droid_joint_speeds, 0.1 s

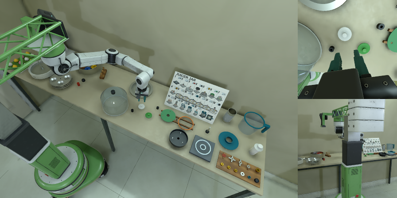R joints 18 73 86 87 -73 -93 -123, 553 -456 958, 0 0 -100, 34 -94 0, 32. Torso joints 484. Base. Camera -149 -815 1977, 57 24 -79, 45 -89 4

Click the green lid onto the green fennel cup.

[0.59, -0.10, 0.01, -0.77, 0.10, 0.28, 0.14, 0.65, 0.003, 0.000, 0.000, 0.00]
